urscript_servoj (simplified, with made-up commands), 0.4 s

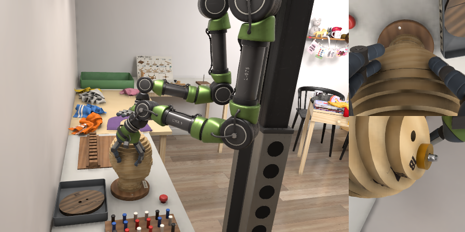R joints 7 -18 116 16 -89 -66, 426 -122 255, 44 73 -52, 24 47 85, 126, tips 0 -99 130, 12 102 129, -12 102 129. L joints -37 -8 102 -15 -56 -147, 413 -17 181, -1 -10 -99, 98 -18 1, 56, tips 0 36 145, 12 -35 146, -12 -40 147. Torso joints 835. Base. Camera 414 1035 740, -15 -93 -33, -99 14 7
right: servoj([0.1171, -0.3109, 2.0207, 0.2846, -1.5524, -1.1589])
right: rq_move(0)
right: set_thumb([0.000, -0.099, 0.130])
right: set_index([0.012, 0.102, 0.129])
right: set_middle([-0.012, 0.102, 0.129])
left: servoj([-0.6500, -0.1320, 1.7808, -0.2679, -0.9826, -2.5676])
left: rq_move(142)
left: set_thumb([0.000, 0.036, 0.145])
left: set_index([0.012, -0.035, 0.146])
left: set_middle([-0.012, -0.040, 0.147])
set_torso([0.835])
set_base([0.000, 0.000, 0.0000])

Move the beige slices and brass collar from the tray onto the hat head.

right: servoj([0.2119, -0.3012, 2.0078, 0.3464, -1.5901, -1.2324])
right: set_thumb([0.000, -0.089, 0.137])
left: servoj([-0.5995, -0.1579, 1.8047, -0.2085, -0.9688, -2.6498])
left: rq_move(140)
left: set_thumb([0.000, 0.038, 0.146])
left: set_index([0.012, -0.037, 0.146])
left: set_middle([-0.012, -0.035, 0.147])
set_base([0.000, 0.000, 0.0004])
